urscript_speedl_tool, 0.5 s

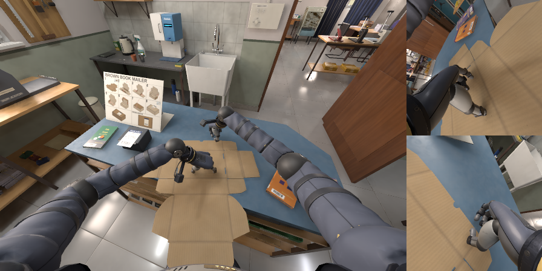R 63 566 525, 7 98 -20, -34 21 92, 10, tips 17 29 107, 18 65 108, 6 44 74, -10 40 66, -21 39 60. L 5 574 324, 0 99 15, -100 0 -1, 58, tips 14 4 124, 15 -95 125, 6 -44 74, -10 -40 66, -21 -39 59. Base. Head 0 46. Camera 590, 0 72 70, 100 0 0

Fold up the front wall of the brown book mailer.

speedl(in_tool([0.004, 0.011, 0.024, 0.00, 0.00, 0.00]), a=5) # right
rq_move(227) # right
set_thumb([0.000, 0.000, 0.000]) # right
set_index([0.000, 0.000, 0.000]) # right
set_middle([0.000, 0.000, 0.000]) # right
set_ring([0.000, 0.000, 0.000]) # right
set_little([0.000, 0.000, 0.000]) # right
speedl(in_tool([0.000, 0.000, 0.000, 0.00, 0.00, 0.00]), a=5) # left
rq_move(140) # left
set_thumb([0.001, -0.003, 0.000]) # left
set_index([0.000, 0.000, 0.000]) # left
set_middle([0.000, 0.000, 0.000]) # left
set_ring([0.000, 0.000, 0.000]) # left
set_little([0.000, 0.000, 0.000]) # left
set_base([0.000, 0.000, 0.000])
set_head([0.00, 0.00])
